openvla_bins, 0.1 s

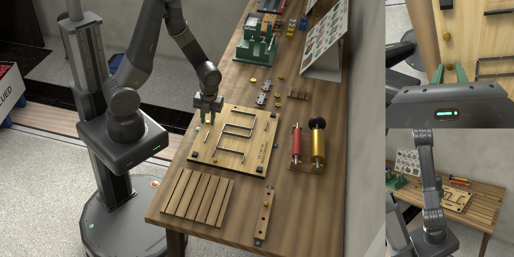R 60 -31 1543, 0 73 68, 95 21 -22, 28. Base. Camera 1039, 0 -73 -68

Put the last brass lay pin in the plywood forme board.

128 126 126 128 128 128 66 128 128 128
